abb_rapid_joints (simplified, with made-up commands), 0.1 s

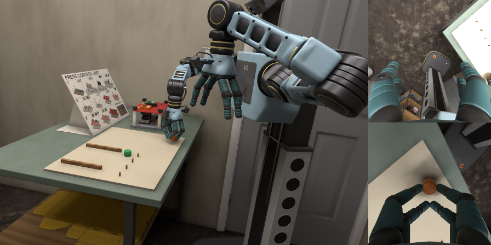R joints 81 56 -102 130 -106 78 129, 345 -165 841, 0 1 -100, -60 80 0, 22, tips 18 -19 131, 19 19 131, -19 8 127, -19 -7 127. L joints 134 86 -101 134 -64 111 -9, 301 301 1091, 0 0 -100, 48 -88 0, 112, tips 19 66 131, 19 -66 131, -19 -66 131, -19 66 131. Torso joints 674. Base. Camera 491 946 1237, -17 -95 -28, -99 15 9
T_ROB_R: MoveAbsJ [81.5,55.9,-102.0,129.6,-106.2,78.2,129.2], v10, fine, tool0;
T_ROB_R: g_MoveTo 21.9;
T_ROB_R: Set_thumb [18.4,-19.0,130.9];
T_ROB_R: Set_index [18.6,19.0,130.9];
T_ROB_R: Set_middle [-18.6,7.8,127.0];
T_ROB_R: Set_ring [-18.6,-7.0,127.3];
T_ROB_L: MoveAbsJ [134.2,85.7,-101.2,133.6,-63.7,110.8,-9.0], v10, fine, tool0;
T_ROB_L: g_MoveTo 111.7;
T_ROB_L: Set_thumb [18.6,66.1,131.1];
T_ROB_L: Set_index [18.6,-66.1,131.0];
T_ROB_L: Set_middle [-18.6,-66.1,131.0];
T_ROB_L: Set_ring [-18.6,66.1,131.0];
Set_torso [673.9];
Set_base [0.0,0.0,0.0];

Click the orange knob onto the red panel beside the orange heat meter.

T_ROB_R: MoveAbsJ [83.2,56.6,-100.2,130.9,-103.5,80.1,129.0], v80, fine, tool0;
T_ROB_R: g_MoveTo 6.9;
T_ROB_R: Set_thumb [18.4,-11.2,128.6];
T_ROB_R: Set_index [17.6,6.5,126.9];
T_ROB_R: Set_middle [-18.6,7.7,126.9];
T_ROB_R: Set_ring [-18.6,-7.3,127.0];
